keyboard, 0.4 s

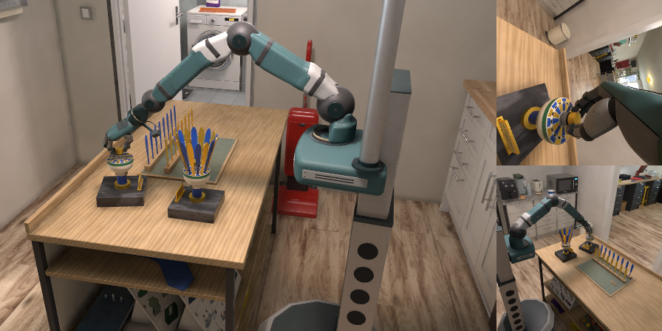R -425 698 1500, -17 89 43, -93 0 -38, 21, tips 15 27 125, 24 64 126, 7 64 126. Base. Camera 882, 1 45 90, 100 -3 0

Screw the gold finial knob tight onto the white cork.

> a1 r1 w2 k11 e12 l3 x19 thumb 3 26 -11 index -2 -10 -5 middle -1 -10 -6
